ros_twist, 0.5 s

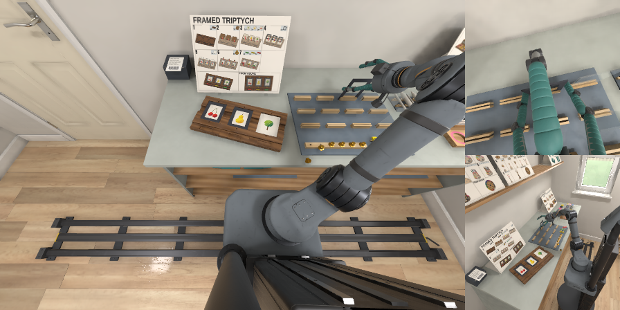R 643 -379 96, 76 2 -65, 35 -85 39, 105. Base. Camera 4 171 564, 47 1 -89, 3 -100 0

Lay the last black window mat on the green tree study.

twist: {linear: {x: -0.002, y: 0.003, z: 0.058}, angular: {x: 0.02, y: 0.02, z: 0.00}}
gripper: {position: 0.102}
cmd_vel: {linear: {x: 0.000, y: 0.000}, angular: {z: 0.000}}
